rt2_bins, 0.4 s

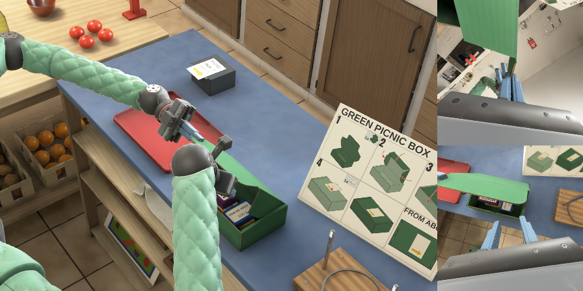R 595 -441 236, 54 7 -84, 27 -96 9, 40. L 691 -269 225, -17 -99 0, 60 -11 79, 2. Base. Camera -131 -1064 1260, 55 48 -68, 67 -74 2

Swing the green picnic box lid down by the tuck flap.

0 160 159 132 114 167 200 123 120 129 110 110 32 133 254 128 128 128
